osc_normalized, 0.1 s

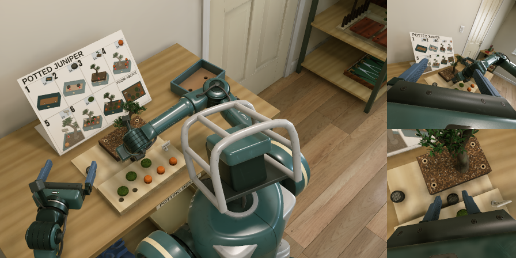R 495 -14 880, 49 -22 -84, -18 -97 14, 49. L 405 229 1107, 66 -75 -7, -75 -66 4, 110. Base. Camera -284 447 1957, 48 -47 -74, -70 -72 0

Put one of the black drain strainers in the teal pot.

[0.006, -0.002, -0.034, 0.000, 0.000, 0.000, 0.10, 0.000, 0.000, 0.000, 0.000, 0.000, 0.000, -1.00, 0.000, 0.000, 0.000]
